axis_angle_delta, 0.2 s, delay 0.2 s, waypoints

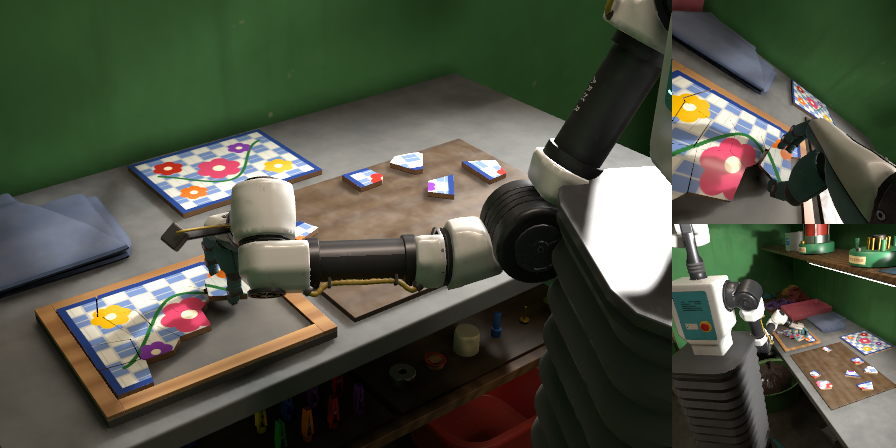R 515 -320 896, 5 -17 -98, 31 -93 18, 45, tips 15 16 124, 24 74 125, 7 77 125, -10 43 56, -22 42 51. Base. Camera 446 771 1599, -6 -87 -49, -100 8 -1

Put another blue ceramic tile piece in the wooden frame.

position: 0.0 0.0 -1.0; rotation: 0.77 0.24 0.59 0.4; gripper: 3.0; thumb: 0.0 0.9 -0.1; index: 0.0 -0.4 -0.1; middle: 0.0 -0.5 -0.1; ring: 0.0 0.0 0.0; little: 0.1 -0.1 0.1
base: 0.0 0.0 0.0
